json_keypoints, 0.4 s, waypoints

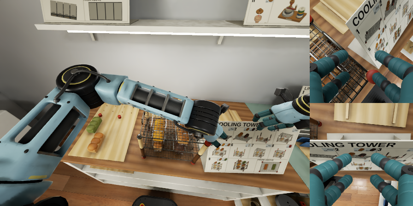R 422 -411 1163, 24 2 -97, 9 -100 0, 26, tips 18 -21 131, 19 21 131, -19 21 131, -19 -22 131. L 372 -187 1145, 36 -45 -82, -77 -64 2, 37, tips 18 27 131, 19 -26 131, -19 -26 131, -19 25 129. Base. Head 6 44. Camera 131 7 1518, 72 8 -69, 10 -99 0
{"right": {"points": [393.1, -413.3, 1279.1, 420.3, -387.9, 1162.7, 424.5, -433.8, 1162.9], "thumb": [18.2, -21.1, 131.1], "index": [18.6, 21.2, 131.2], "middle": [-18.6, 21.2, 130.8], "ring": [-18.6, -21.8, 130.8]}, "left": {"points": [328.5, -132.6, 1243.4, 349.8, -204.9, 1145.8, 393.3, -168.5, 1144.9], "thumb": [18.4, 26.5, 131.1], "index": [18.6, -26.5, 130.9], "middle": [-18.6, -26.1, 130.9], "ring": [-18.6, 24.9, 128.9]}, "base": [0.0, 0.0, 0.000], "head": [0.105, 0.766]}

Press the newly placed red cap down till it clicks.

{"right": {"points": [394.8, -413.8, 1278.7, 421.9, -388.4, 1162.3, 426.1, -434.3, 1162.3], "thumb": [18.2, -21.0, 131.1], "index": [18.6, 21.1, 131.2], "middle": [-18.6, 21.0, 130.8], "ring": [-18.6, -22.2, 130.6]}, "left": {"points": [330.1, -133.8, 1239.1, 352.7, -204.6, 1140.6, 396.4, -168.1, 1140.9], "thumb": [18.4, 26.6, 131.1], "index": [18.6, -26.6, 130.9], "middle": [-18.6, -25.8, 131.1], "ring": [-18.6, 27.3, 133.0]}, "base": [0.0, 0.1, 0.000], "head": [0.104, 0.766]}
